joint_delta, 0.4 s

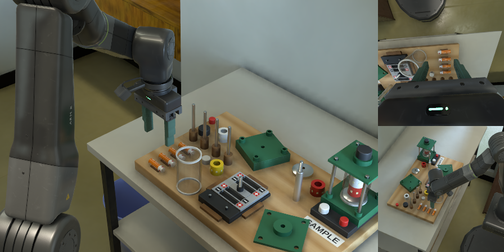R joints -33 30 95 0 55 32, 467 181 142, 0 -1 -100, -1 100 -1, 64. Torso joints 457. Base. Camera -182 -663 946, 53 60 -59, 75 -66 0

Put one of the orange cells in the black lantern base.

R486562522501415512500 B500500500
